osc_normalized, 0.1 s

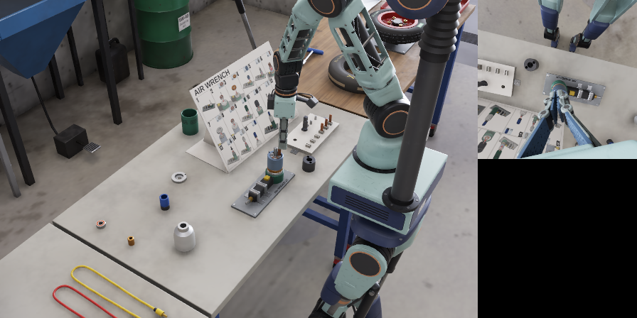R 343 -20 975, 0 0 -100, -47 88 0, 2. Base. Camera -331 1188 2029, 44 -64 -63, -83 -56 -1

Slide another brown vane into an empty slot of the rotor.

[0.001, 0.002, -0.052, 0.000, 0.000, 0.000, 1.00, 0.000, 0.000, 0.000]
